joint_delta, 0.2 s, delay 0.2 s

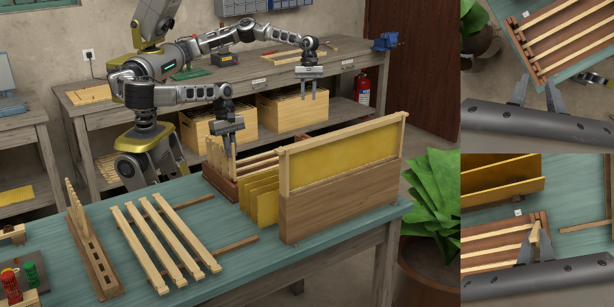R joints 100 49 -107 113 -100 81 105, 439 -219 175, 17 -14 -98, -64 -77 0, 10. L joints 108 27 -126 51 -44 73 112, 602 222 240, 6 -29 -96, -98 -17 0, 30. Torso joints 451. Base. Camera 965 -1463 801, -36 83 -42, 93 37 -6

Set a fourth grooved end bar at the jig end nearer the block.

R474497490494474480506491
